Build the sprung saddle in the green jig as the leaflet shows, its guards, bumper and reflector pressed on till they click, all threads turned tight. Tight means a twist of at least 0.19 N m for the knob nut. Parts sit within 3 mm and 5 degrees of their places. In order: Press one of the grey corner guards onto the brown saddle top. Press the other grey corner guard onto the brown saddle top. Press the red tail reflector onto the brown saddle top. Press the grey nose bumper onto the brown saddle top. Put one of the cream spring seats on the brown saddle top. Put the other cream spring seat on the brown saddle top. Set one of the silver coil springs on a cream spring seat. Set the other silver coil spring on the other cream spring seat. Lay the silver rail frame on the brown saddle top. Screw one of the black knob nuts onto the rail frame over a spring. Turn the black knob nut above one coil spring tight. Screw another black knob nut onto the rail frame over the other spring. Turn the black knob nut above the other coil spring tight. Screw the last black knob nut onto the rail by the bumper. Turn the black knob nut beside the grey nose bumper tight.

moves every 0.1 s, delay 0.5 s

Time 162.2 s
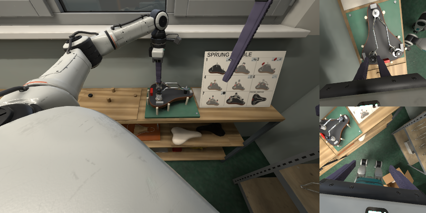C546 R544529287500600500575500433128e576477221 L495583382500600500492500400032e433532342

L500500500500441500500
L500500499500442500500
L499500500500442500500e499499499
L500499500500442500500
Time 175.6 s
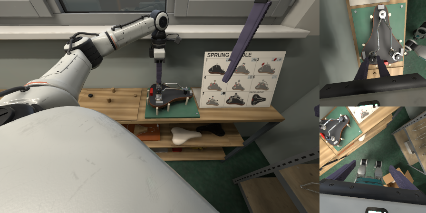C546 R544530287500600500575500433128e576477221 L495583382500600500534500406030e433533342

L500499500501449501500
L500500500501450500500
L499500500500450500500
L500500500500449500500e500500500
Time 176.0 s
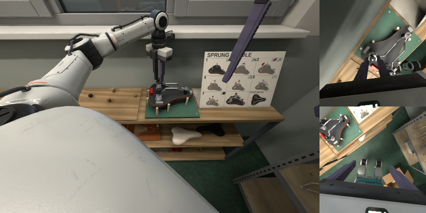C546 R544530287500600500575500433128e576477221 L495583382500600500586500449030e433533342

L501500500500452500470
L500500500500471500500
L500501500500491500500
L500500500
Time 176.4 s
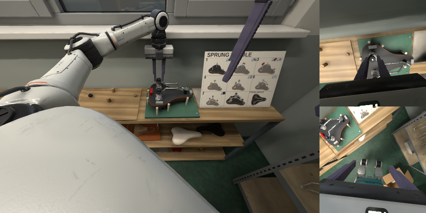C546 R544530287500600500575500433128e576477221 L494583382499600500597501524030e434533342

hold
hold
L500499500500503500500
L500499500500518500500
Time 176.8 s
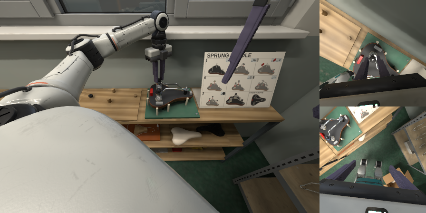C546 R544531287500600500575500433128e576477221 L495584382499600500576501565030e434534342

L500500500500535499500
L500500500500542499500e499496499
L500499500500543500500
L500500500500544500500
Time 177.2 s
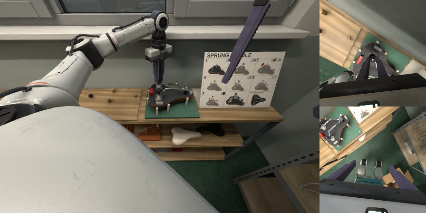C546 R544530287500600500575500433128e576477221 L495584382499600500580501560022e434534342

L500500500500541500500
L500500500500526500500
hold
hold
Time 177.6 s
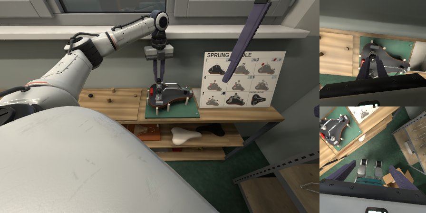C546 R544530287500600500575500433128e576477221 L495583382499600500599501511022e433532342

hold
L500499500500501500510
L500499500500501500508
hold
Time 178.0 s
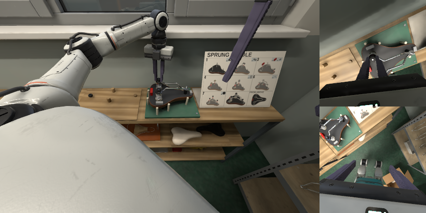C546 R544530287500600500575500433128e576477221 L494583382499600500596501473022e433533342

hold
L500500500
hold
L500501500499498500500
L500500500499492500500
L500500500500491500500
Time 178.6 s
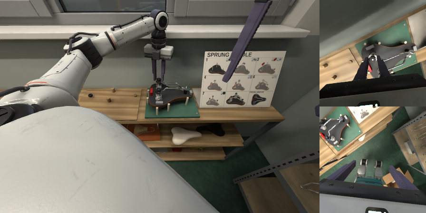C546 R544530287500600500575500433128e576477221 L494583382500600500596501472030e433533342

hold
L500500500500499500500
hold
hold
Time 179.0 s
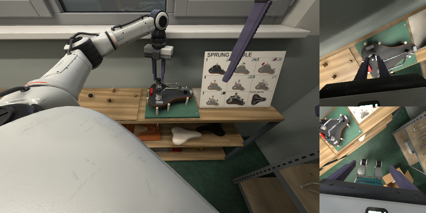C546 R544530287500600500575500433128e576477221 L495583382500600499597500477030e434533342

L500492498
L497485496500499500500
L483482490500496500500
L466485486500493500500
L453498490500492500500
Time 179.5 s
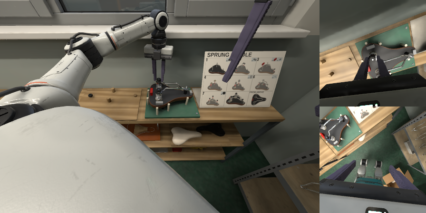C546 R544530287500600500575500433128e576477221 L495583382500600500598500481030e434533342

L446510496500492500500
L444516500499493500500
L444516500499493500500
L444515500500493500500
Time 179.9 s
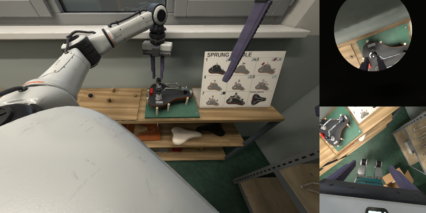C546 R544530287500600500575500433128e576477221 L489577379500600500599500485030e426531340

L444515500500493501500
L445516500499493501500
L445516500499493500500
L444515500500493500500
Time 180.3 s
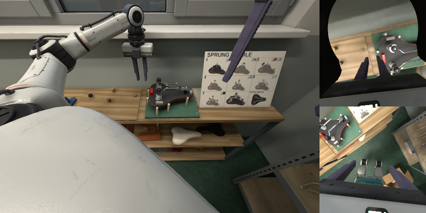C546 R544530287500600500575500433128e576477221 L466581377500600500600500497030e406534331

L444515500500493501500
L444515501500493501500e481499477
L444516501500493500500e484501478
L445516501501493500500
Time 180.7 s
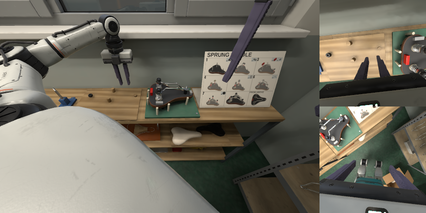C546 R544530287500600500575500433128e576477221 L438589377500600500600500510030e391533319

L445515500501493501500
L447516501500493501500
L453517503500494500500
L468515506500495500500
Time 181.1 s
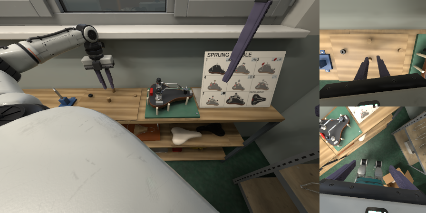C546 R544530287500600500575500433128e576477221 L415595378500600500598500519030e383533309

L483512507500497501500
L494507505
hold
hold
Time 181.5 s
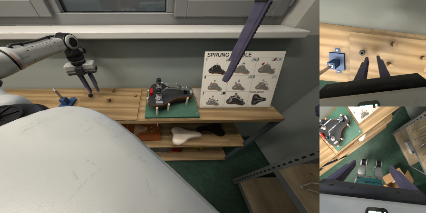C546 R544530287500600500575500433128e576477221 L392602378500600499596500529030e380532304

hold
hold
L500503500501494500500
L501506500501489500500
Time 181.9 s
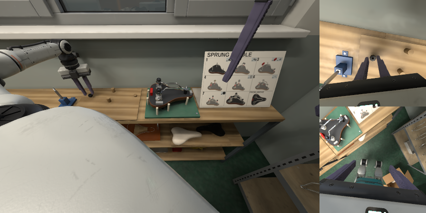C546 R544530287500600500575500433128e576477221 L384607380500600499594500533030e381532306

L501510500500492500500
L500513500
L500509500
hold
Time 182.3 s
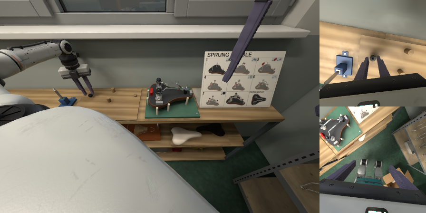C546 R544530287500600500575500433128e576477221 L385608380500600500592500539030e381532305

hold
L500500500500500500470
hold
hold
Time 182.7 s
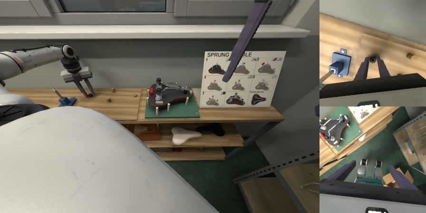C546 R544530287500600500575500433128e576477221 L385612380500600500590500543030e381532306

hold
hold
hold
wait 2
L503492497500499500500
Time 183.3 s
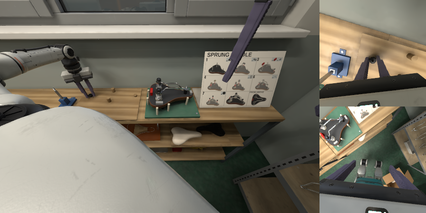C546 R544530287500600500575500433128e576477221 L385612380500600500590500543022e381532306

L509484494500497500500
L525478493500495500500e496501493
L542477493500494500500e499502498
L553480495500494500500e503502506
L558483497499493499500
L559484498499493499500
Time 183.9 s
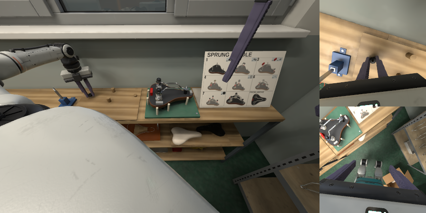C546 R544530287500600500575500433128e576477221 L387608379500600500589500545022e380532304

L558485497499493499500
L558485497500493499500
L559485497500494499500
L559485498500494500500
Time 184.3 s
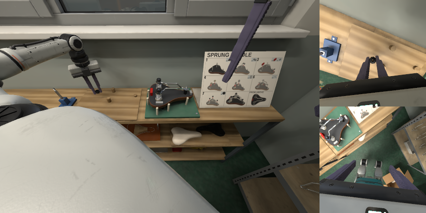C546 R544530287500600500575500433128e576477221 L409599377499600501585500553022e381533306

L559485498500493500500
L558484497500493500500
L558484497500493499500
L559485498500493499500
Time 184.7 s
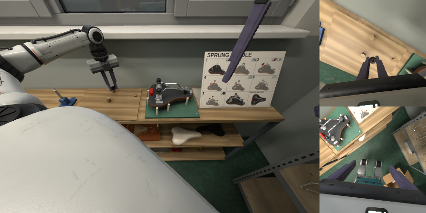C546 R544530287500600500575500433128e576477221 L435592375500600501579500562022e389533316

Re500500499 L559485498500494500500e542495525
L558484497500494500500
L558484497500493499500
L558485498501493499500
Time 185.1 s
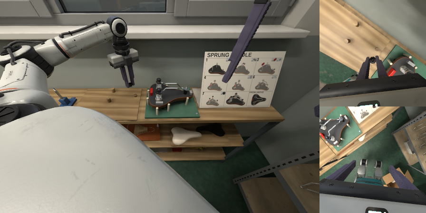C546 R544530287500600500575500433128e576477221 L464584374500600501570500571022e403534329

L559485498501493500500
L559484497501494500500e554487507
L559485497501494499500e553480502
L558487498501493499500e554480497
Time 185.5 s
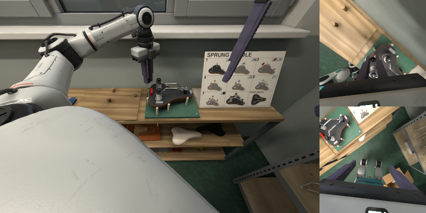C546 R544530287500600500575500433128e576477221 L491577373499600500563500578022e424532340

L556492498501493499500
L542513499501494499500
L525534500501495499500
L511535501500497499500
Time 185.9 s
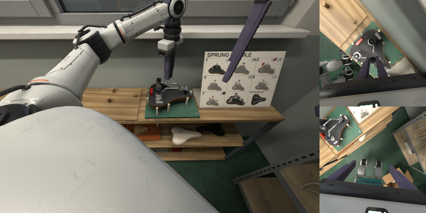C546 R544530287500600500575500433128e576477221 L517571371499600500554500584022e448526343

L503525501
L500513500
hold
hold
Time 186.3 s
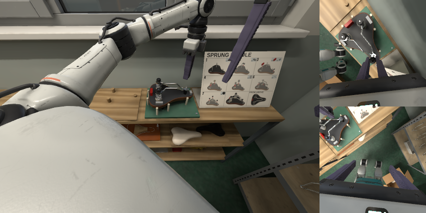C546 R544530287500600500575500433128e576477221 L532576371499600501547500588022e466526341

hold
hold
hold
hold
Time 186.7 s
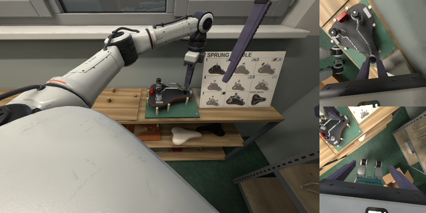C546 R544530287500600500575500433128e576477221 L533583371500600500546500589022e466529341

L499501499
L498503498
L499505499
L500505500
L500505500
L500506500
L500506500
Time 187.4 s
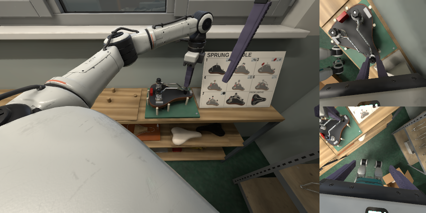C546 R544530287500600500575500433128e576477221 L533584370500600500546500589022e465530341

L500505500
L500503500
hold
hold
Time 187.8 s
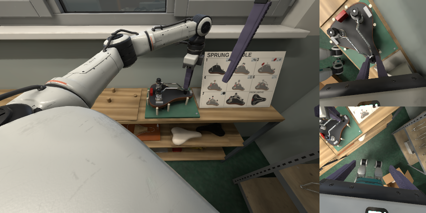C546 R544530287500600500575500433128e576477221 L533586371500600500546500589022e464531342

L500501500500524500500e499497500
L500501500500548500500
L500501500500556500500
L500501500500556500500
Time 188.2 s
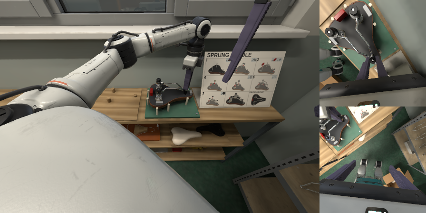C546 R544530287500600500575500433128e576477221 L533587371500600500546500589022e465531342

L500501500500556500500e499498500
L500501500500557500500
L500501499500557500500
L500501499500557500500
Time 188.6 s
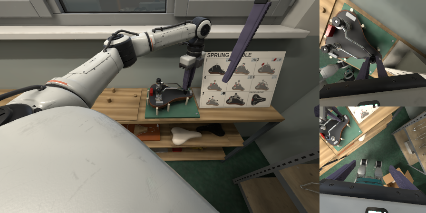C546 R544530287500600500575500433128e576477221 L533587371500600500587500549022e464531342

L500501500500556500500e499498500
L500501500500556500500
L499501500500557500500
L499501499500557500500
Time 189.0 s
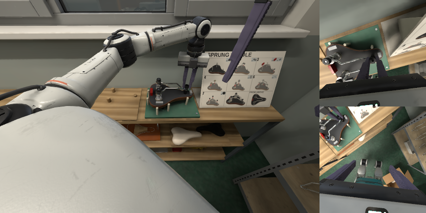C546 R544530287500600500575500433128e576477221 L533587371500600501593500464022e464531342

L499501500500556500500e498498500
L499501500500556500500
L499501500500556500500
L499501500500553500510
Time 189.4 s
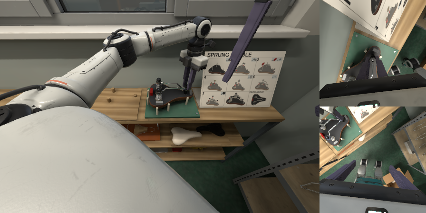C546 R544530287500600500575500433128e576477221 L533587370500600500533500405022e464530342

L499500500500533500508
hold
hold
hold
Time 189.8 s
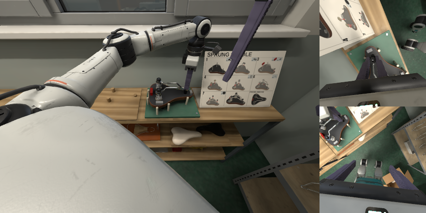C546 R544529287500600500575500433128e576477221 L533587370501600500440500420022e464530342

L500500500500500500500
L500500500500497500500
L500499501500483500500
L500497501500467501500e502495499
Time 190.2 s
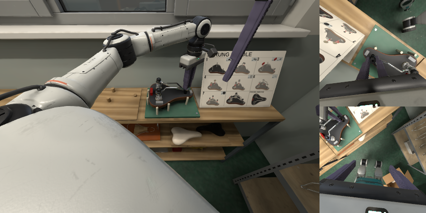C546 R544529287500600500575500433128e576477221 L533587370500600500426500432030e464530342

L500498501500456501500
L500499500501450500500
L500501500500447500500
L500500500500446500500e501499500
